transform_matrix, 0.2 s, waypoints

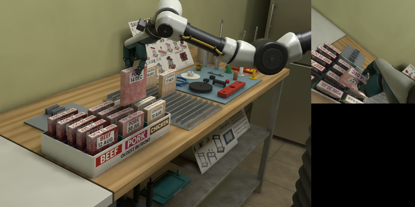R 694 -165 251, 0 0 -100, 87 -50 0, 8, tips 15 31 124, 15 63 125, 7 45 63, -10 42 56, -22 42 51. Base. Camera 521 1011 638, 8 -92 -39, -99 -11 6
matrix: 0.499 0.867 0.002 0.694 0.867 -0.499 0.000 -0.165 0.001 0.001 -1.000 0.251; gripper: 0.008; thumb: 0.015 0.031 0.124; index: 0.015 0.063 0.125; middle: 0.007 0.045 0.063; ring: -0.010 0.042 0.056; little: -0.022 0.042 0.051
base: 0.000 0.000 0.000

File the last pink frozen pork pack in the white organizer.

matrix: 0.498 0.867 0.002 0.694 0.867 -0.498 0.001 -0.165 0.001 0.001 -1.000 0.252; gripper: 0.000; thumb: 0.016 0.043 0.120; index: 0.018 0.049 0.121; middle: 0.007 0.044 0.064; ring: -0.011 0.042 0.057; little: -0.021 0.042 0.051
base: -0.001 0.000 0.000
